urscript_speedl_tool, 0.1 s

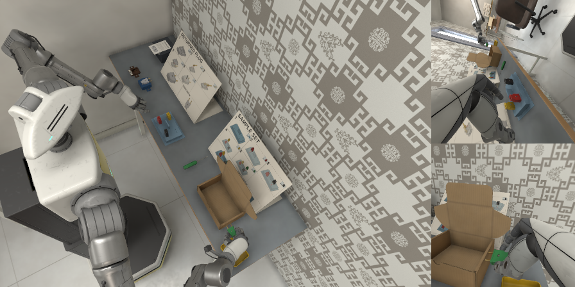R 182 1257 245, -5 82 57, 87 -25 43, 14, tips 15 27 134, 17 67 136, 7 49 68, -11 46 60. L -270 1264 882, 51 78 35, -60 4 80, 46, tips 12 -8 134, 16 -94 135, 7 -47 80, -11 -44 71. Base. Camera 1386, 7 88 47, 100 -8 0

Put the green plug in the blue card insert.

speedl(in_tool([0.233, -0.054, 0.073, 0.03, -0.40, -0.80]), a=5) # right
rq_move(255) # right
set_thumb([0.000, 0.000, 0.000]) # right
set_index([0.000, 0.000, 0.000]) # right
set_middle([0.000, 0.000, 0.000]) # right
set_ring([0.000, 0.000, 0.000]) # right
speedl(in_tool([0.000, 0.000, 0.000, 0.00, 0.00, 0.00]), a=5) # left
rq_move(141) # left
set_thumb([0.000, 0.000, 0.000]) # left
set_index([0.000, 0.000, 0.000]) # left
set_middle([0.000, 0.000, 0.000]) # left
set_ring([0.000, 0.000, 0.000]) # left
set_base([0.000, 0.000, 0.00])
